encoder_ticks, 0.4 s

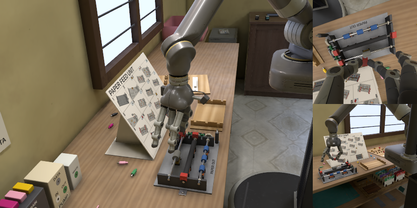R joints -38 39 18 96 -28 53 -29, 423 460 130, 0 4 -100, 23 97 3, 11, tips 0 -18 175, 30 95 176, 0 16 178, -30 98 175. Torso joints 782. Base. Camera 146 1275 686, 35 -81 -46, -93 -37 -6
1620,2490,2255,3144,1725,2650,1722,11,0,-18,175,30,95,176,0,16,178,-30,98,175,782,0,0,2048

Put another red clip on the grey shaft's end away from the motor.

1549,2622,2276,2948,1661,2738,1602,0,0,-9,172,30,95,176,0,1,172,-30,98,175,782,0,0,2048
